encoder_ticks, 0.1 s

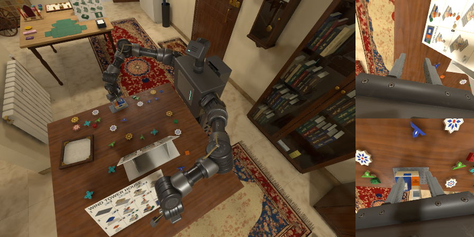R joints 106 28 -125 86 -65 11 -145, 599 -301 166, 6 -8 -99, 92 38 3, 49. L joints 129 50 -142 63 -84 30 -88, 520 602 321, 0 0 -100, -3 -100 0, 41. Torso joints 727. Base. Camera 542 629 1156, -28 -48 -83, -89 45 5
3259,2364,621,3026,1303,2170,395,49,3520,2616,436,2766,1088,2392,1042,41,727,0,0,2048

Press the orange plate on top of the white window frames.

3236,2302,635,3079,1309,2110,431,49,3519,2616,435,2765,1089,2393,1042,41,727,0,0,2048
